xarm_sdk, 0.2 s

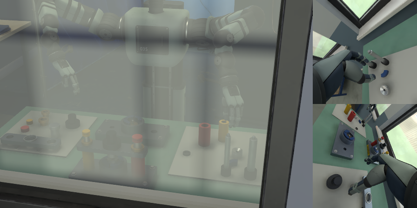R 449 -252 174, 0 0 -100, 59 80 0, 81, tips 13 -11 103, 20 89 104, 5 90 105, -8 34 55. L 586 374 168, 1 -2 -100, -87 -50 0, 38, tips 12 -14 105, 20 -64 106, 5 -64 106, -9 -34 56. Base. Camera 1944 450 844, -88 -21 -42, -23 97 -1
right.set_servo_cartesian([449.4, -252.3, 173.6, -179.8, 0.0, 143.5])
right.set_gripper_position(850)
right.move_thumb(12.6, -10.6, 103.2)
right.move_index(19.7, 88.9, 104.3)
right.move_middle(5.3, 89.6, 105.3)
right.move_ring(-8.5, 33.9, 55.3)
left.set_servo_cartesian([585.8, 373.6, 167.9, 180.0, -1.4, -60.0])
left.set_gripper_position(400)
left.move_thumb(12.0, -13.8, 104.6)
left.move_index(19.7, -64.2, 105.8)
left.move_middle(5.4, -64.4, 105.9)
left.move_ring(-8.6, -33.8, 55.6)
base.move(0.0, 0.0, 0.0)

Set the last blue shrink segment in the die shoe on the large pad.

right.set_servo_cartesian([449.3, -252.0, 173.7, -179.8, -0.1, 143.6])
right.move_thumb(12.5, -10.3, 103.3)
right.move_index(19.8, 89.0, 104.3)
right.move_ring(-8.4, 33.9, 55.3)
left.set_servo_cartesian([590.8, 386.1, 118.0, 180.1, -0.4, -54.5])
left.set_gripper_position(402)
left.move_thumb(12.1, -13.6, 104.6)
left.move_middle(5.4, -64.4, 105.8)
left.move_ring(-8.7, -33.8, 55.6)
base.move(0.0, -0.1, 0.0)
